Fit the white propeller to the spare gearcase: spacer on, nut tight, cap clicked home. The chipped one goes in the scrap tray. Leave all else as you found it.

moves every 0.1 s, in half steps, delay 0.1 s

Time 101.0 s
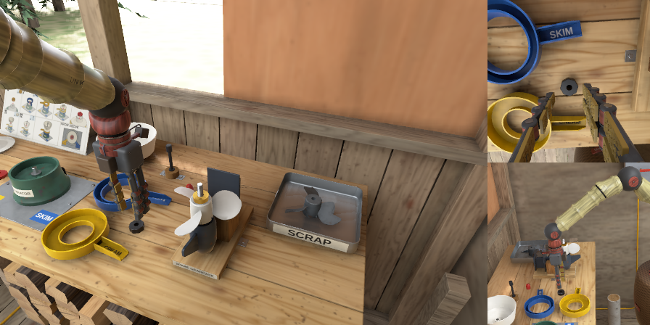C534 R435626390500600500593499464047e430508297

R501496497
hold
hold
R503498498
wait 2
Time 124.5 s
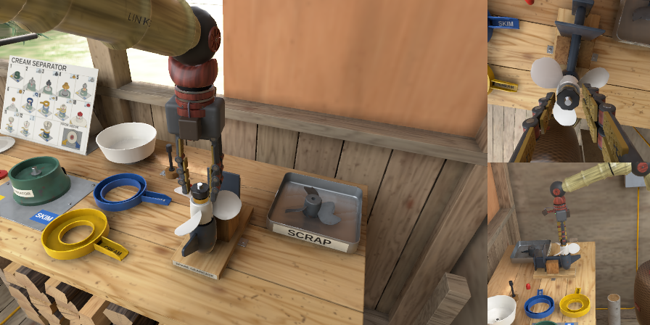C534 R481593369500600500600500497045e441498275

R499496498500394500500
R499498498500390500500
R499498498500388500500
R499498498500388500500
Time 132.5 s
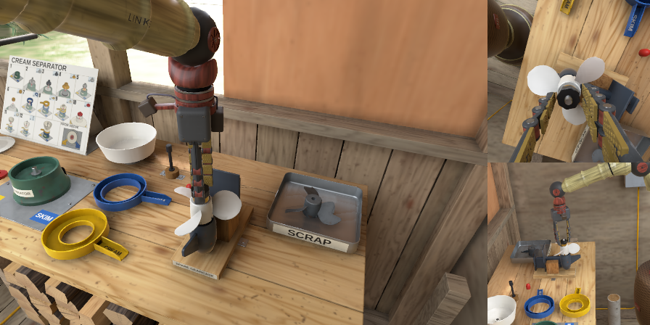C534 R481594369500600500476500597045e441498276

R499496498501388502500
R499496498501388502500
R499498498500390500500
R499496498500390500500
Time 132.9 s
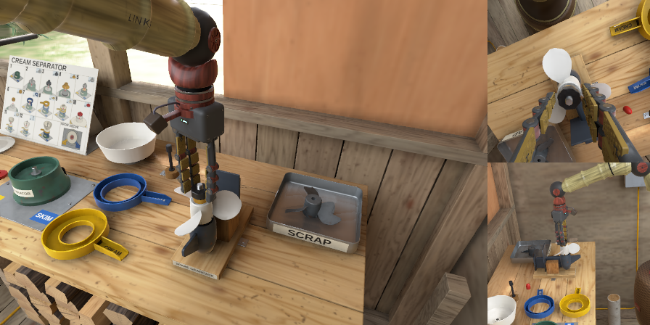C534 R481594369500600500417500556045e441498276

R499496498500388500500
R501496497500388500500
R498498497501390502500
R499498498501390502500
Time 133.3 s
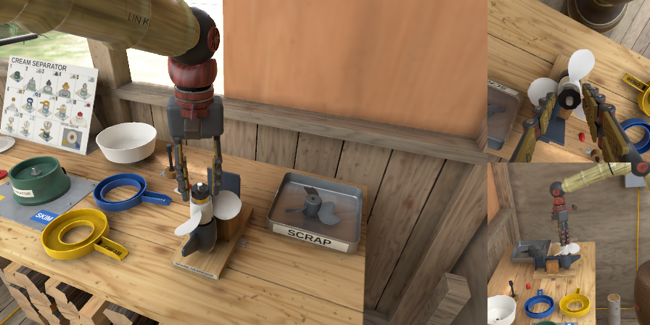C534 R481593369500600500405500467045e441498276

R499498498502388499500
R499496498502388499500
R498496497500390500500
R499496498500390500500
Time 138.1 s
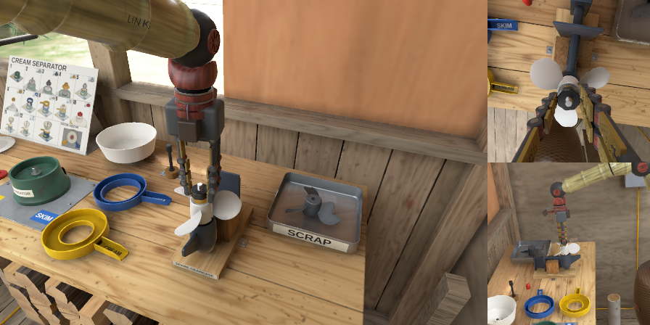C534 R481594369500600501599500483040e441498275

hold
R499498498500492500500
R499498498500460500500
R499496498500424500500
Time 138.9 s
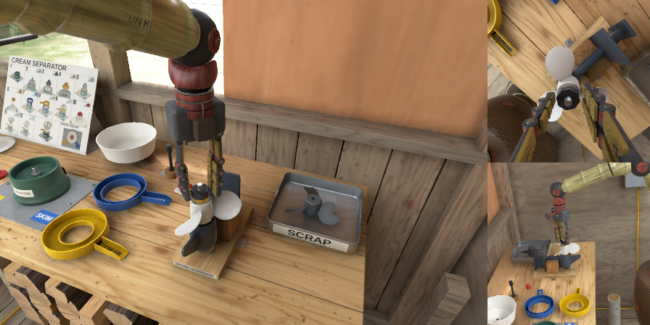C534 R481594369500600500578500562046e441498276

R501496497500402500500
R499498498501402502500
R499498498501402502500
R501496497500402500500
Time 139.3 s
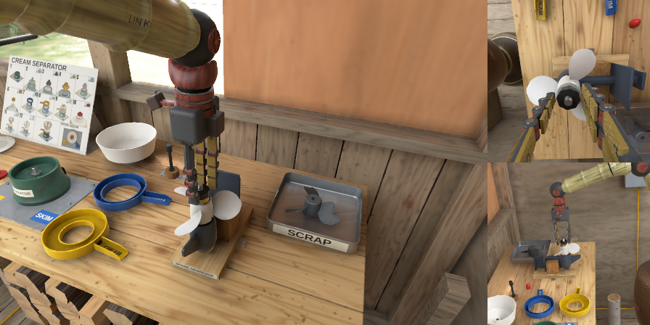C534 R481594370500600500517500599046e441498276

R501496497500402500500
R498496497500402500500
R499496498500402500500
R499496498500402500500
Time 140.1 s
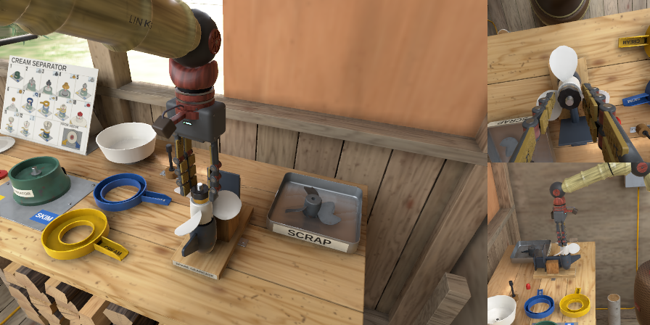C534 R481594369500600500408500539046e441498276

R498498497500498500500
hold
hold
hold
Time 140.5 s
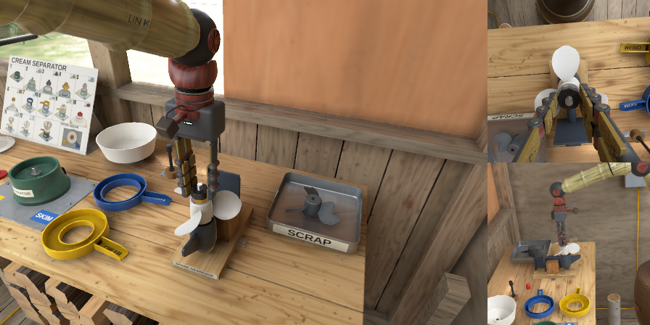C534 R481594370500600500407500538036e441498276

hold
hold
R501498497500546500500
R501498497499592498500
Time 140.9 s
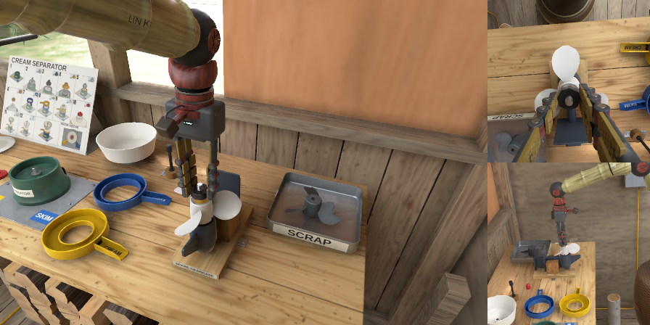C534 R481594370500600500413500549035e441498276

R501498497499612498500
R501498497499612498500
R501498497499612498500
R501498497499612498500
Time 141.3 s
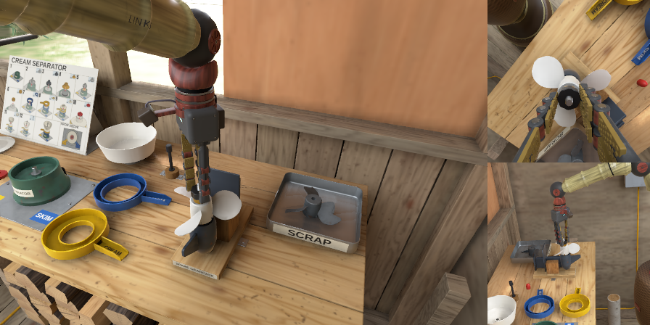C534 R481594369500600500478500597035e441498276

R499498498499612498500
R500498500499612498500
R500498500497612499500
R502498499497612499500
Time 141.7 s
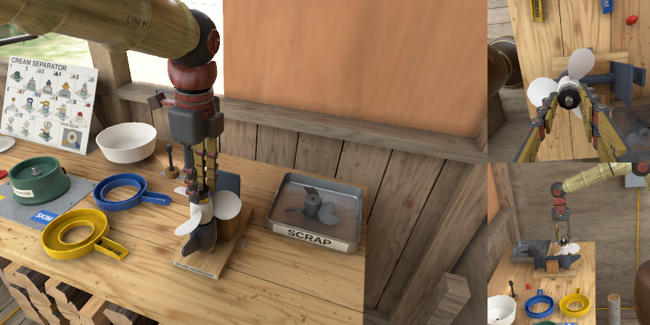C534 R481594369500600500557500582035e441498276

R502498499497612499500
R502498499498612501500
R502498499500612500500
R502498499500606500500
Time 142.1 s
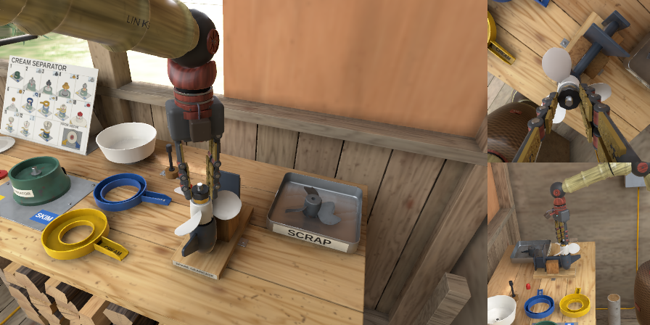C534 R481594370500600500599500514036e441498276

R501498497500570500500
hold
hold
R502496499
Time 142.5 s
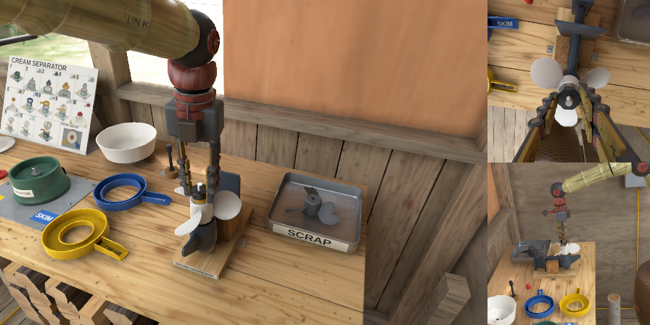C534 R481594369500600500599500484035e441498276

R502496499500502500512
hold
hold
hold
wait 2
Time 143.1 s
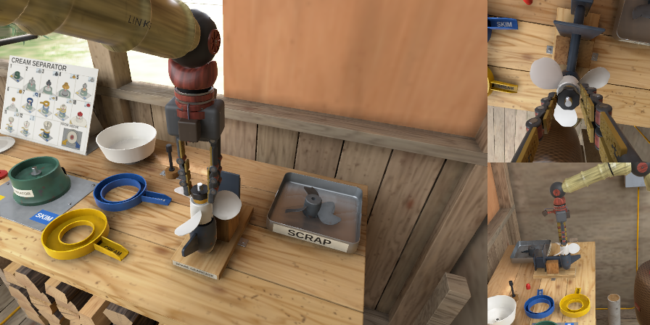C534 R481594370500600500599500484046e441498276

hold
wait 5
R498496497
R496496498
hold
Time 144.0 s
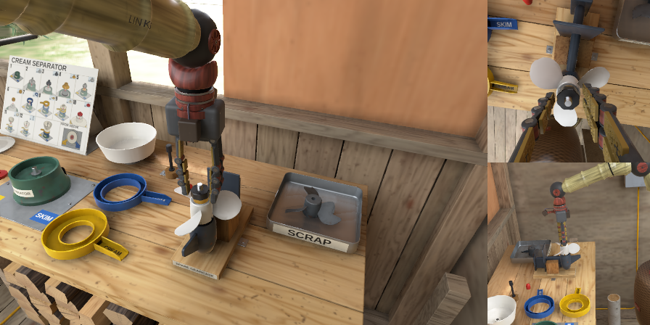C534 R481594369500600500599500484047e441498276

hold
hold
R501470497
R499444498
R495442508500494500500
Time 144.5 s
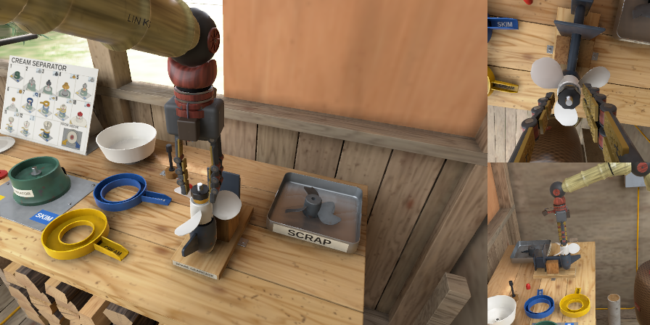C534 R481590370500600500599500484047e441497274

R491462520500486500493
R488482544500476500500
R482496561500470500500
R477508572500466500500
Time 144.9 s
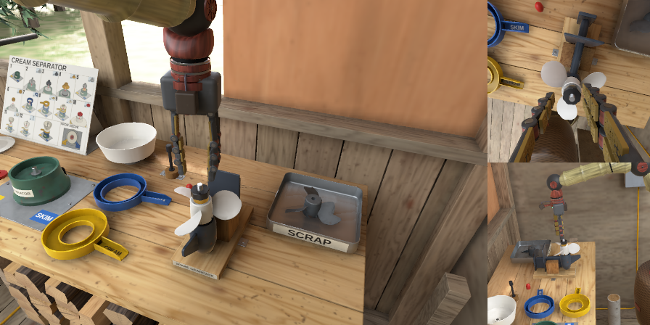C534 R479583376500600500600500497047e442499281

R476516574500462500500
R476522574503462501500
R477526572503462501500
R476530570503462501500
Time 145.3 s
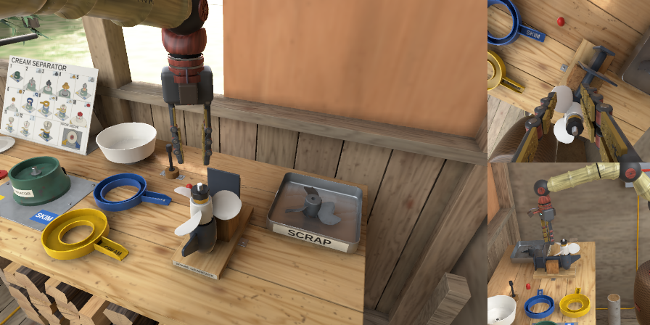C534 R474588393500600499597500524040e443506295

R479534571503462501500
R479538571503462501500
R479542568503462501500
R481546562502462499500
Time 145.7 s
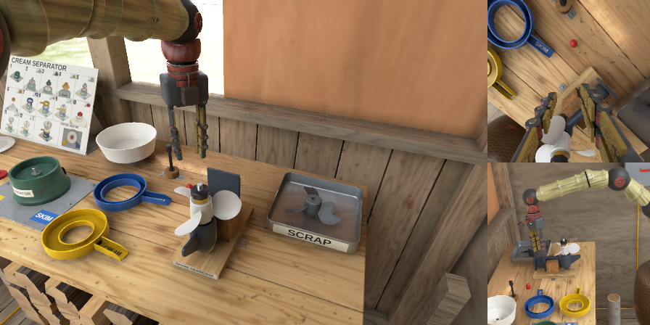C534 R469596409500600499586501551040e444514309

R481550560502462499500
R482556557501462502500
R485560550501464502500
R487562539503466501500
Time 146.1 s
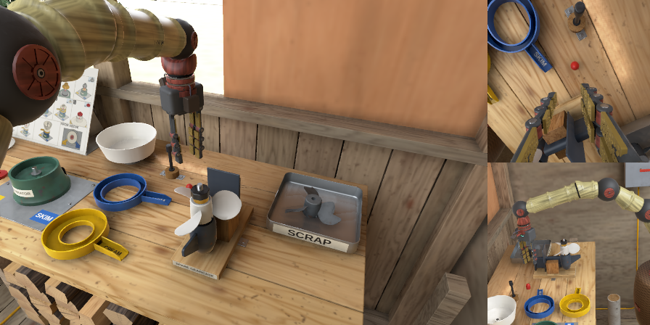C534 R466606420500600499571501571040e444523319

R491560527503468501500
R496548512503474501500
R499534506502484499500
R500514500502492499500
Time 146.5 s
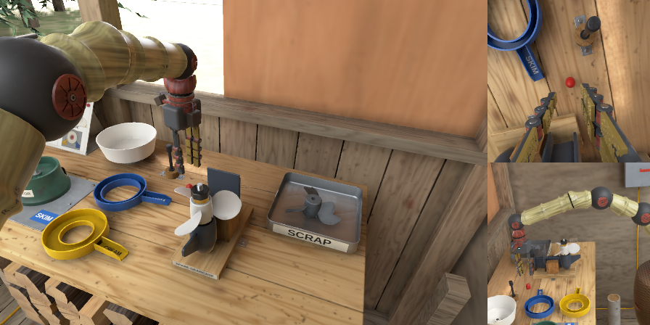C534 R464621427500600499551501586040e444531326

hold
hold
hold
hold
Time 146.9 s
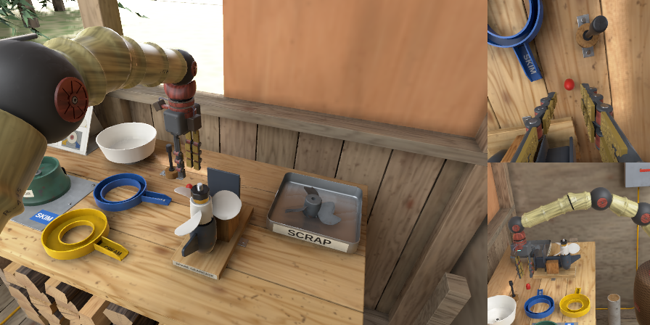C534 R464622428500600500549500587040e444531326

R500520500
R498544501
R498560501
R500558500
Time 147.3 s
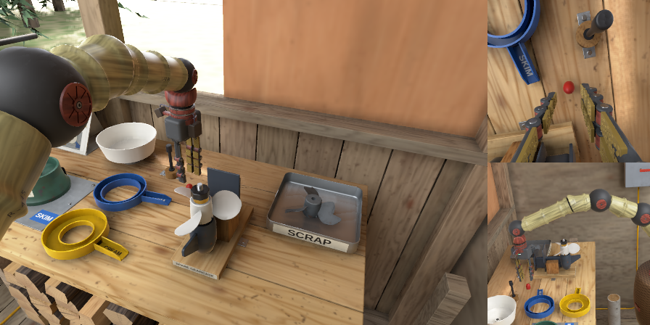C534 R463630428500600499549501587040e444534328

R499546498
R500530496
R500518496
R501512497
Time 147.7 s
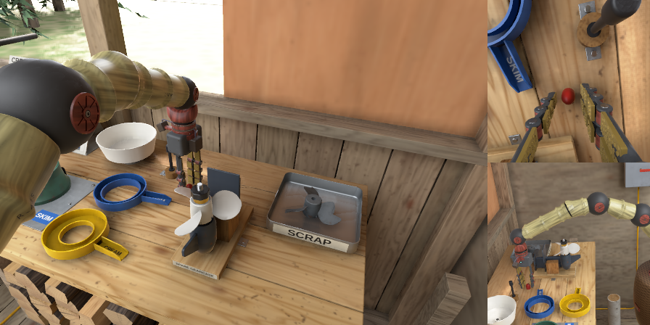C534 R464639428500600499549500587040e444536329

hold
hold
R499496498501500502460
hold
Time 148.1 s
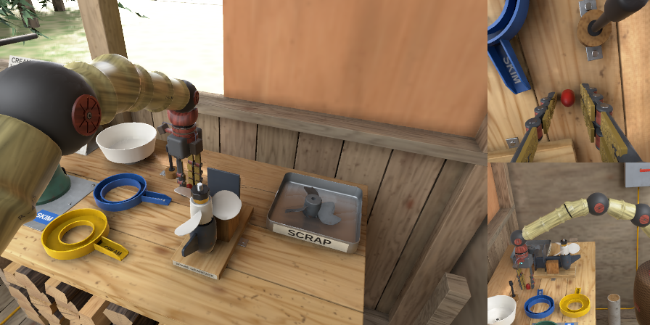C534 R463640428500600500549500587040e444537330

R501498497500500500500
hold
hold
hold
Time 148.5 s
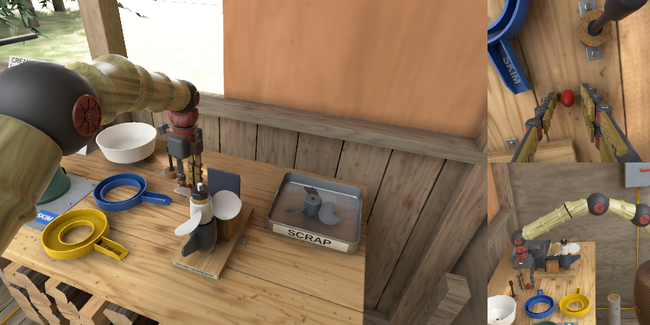C534 R464640428500600500549500587036e444537330

hold
hold
hold
hold
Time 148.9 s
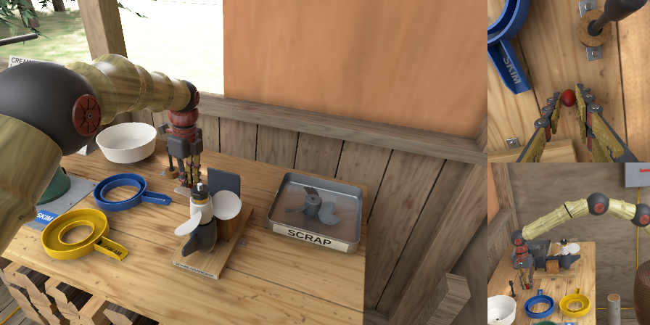C534 R464640428500600500549500587022e444537330

hold
hold
hold
hold
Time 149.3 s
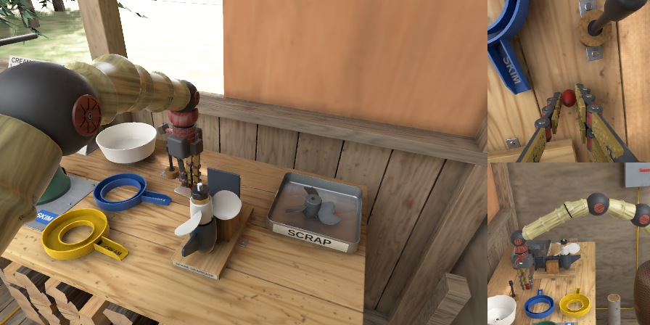C534 R464640428500600500549500587022e444537330

R500466496
R500436493
R504406483
R508400471
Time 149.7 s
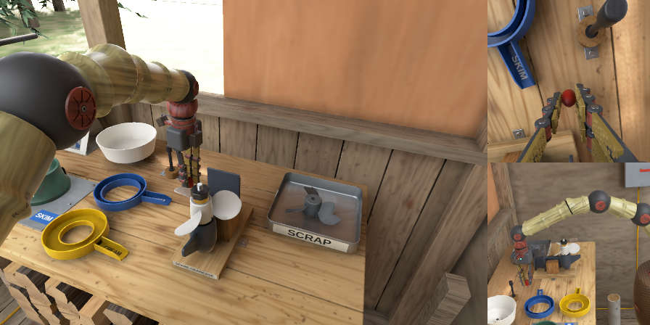C534 R464629427500600500549500587022e444532326

R511396462
R514400451
R514406441
R517414434
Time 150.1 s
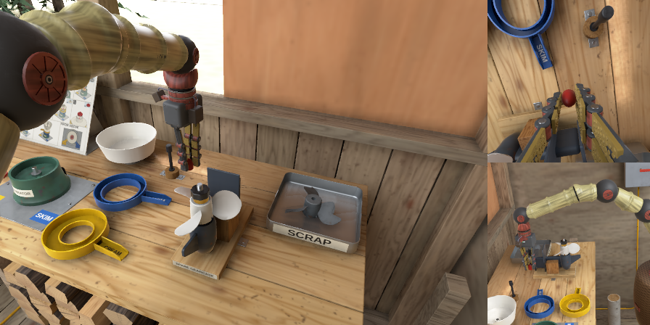C534 R467608417500600501550500587022e444520315

R522420427
R524426418
R523432414
R524438411
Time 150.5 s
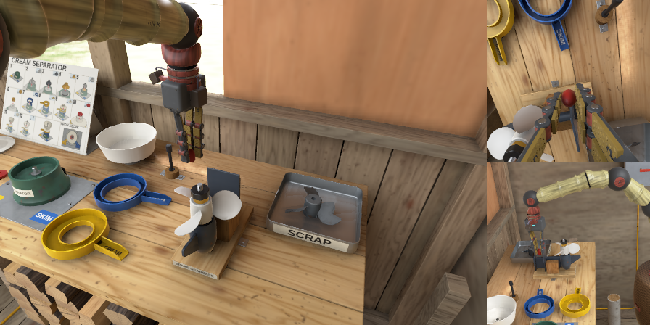C534 R472592401500600501549500587022e443508299

R526444407
R528452403
R527464405
R524478408
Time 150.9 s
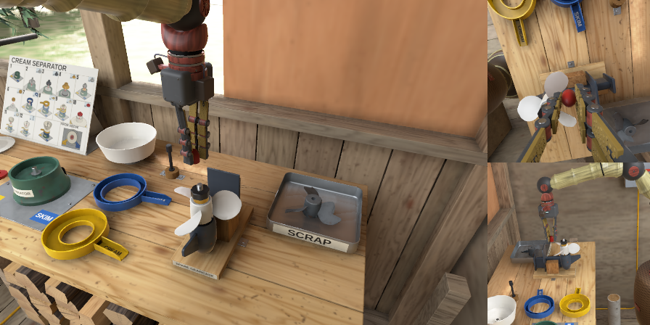C534 R478582381500600501550499587022e442500282

R519498426
R514514448
R507524474
R502524492
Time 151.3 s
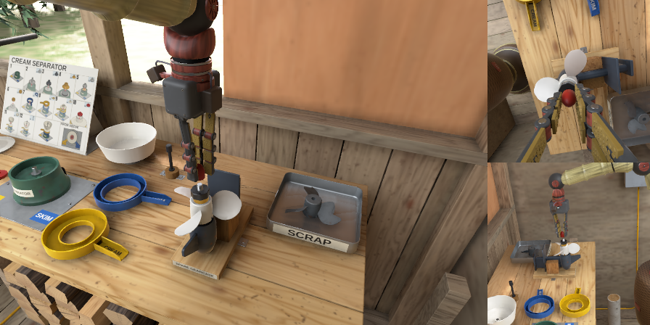C534 R481584369500600500550500587022e440497274

R501518497
R500514496
R500506496
hold
